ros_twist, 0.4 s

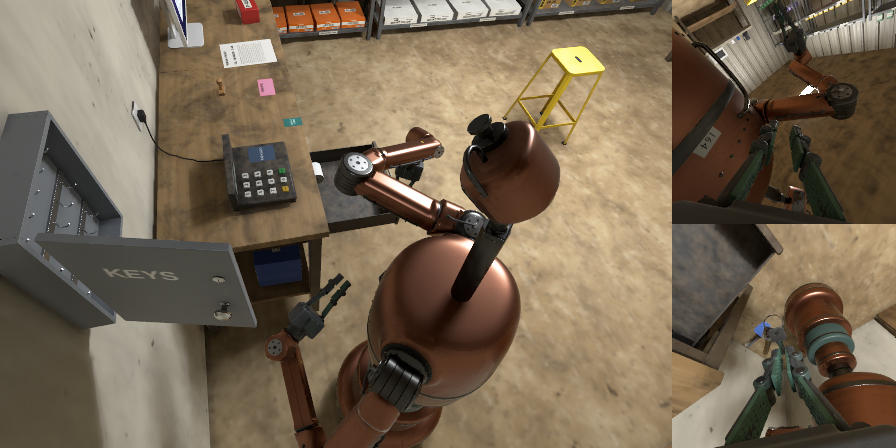R 337 -411 282, -7 44 -90, -96 -29 -6, 8. L 315 57 418, -24 -89 40, 77 8 63, 22. Camera 103 526 1528, 26 -49 -84, -85 -53 5

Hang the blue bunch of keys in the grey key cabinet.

right_twist: {linear: {x: 0.000, y: 0.093, z: -0.015}, angular: {x: 0.29, y: -0.31, z: 0.57}}
right_gripper: {position: 0.000}
left_twist: {linear: {x: 0.045, y: -0.168, z: -0.153}, angular: {x: -0.08, y: 0.63, z: -0.29}}
left_gripper: {position: 0.022}
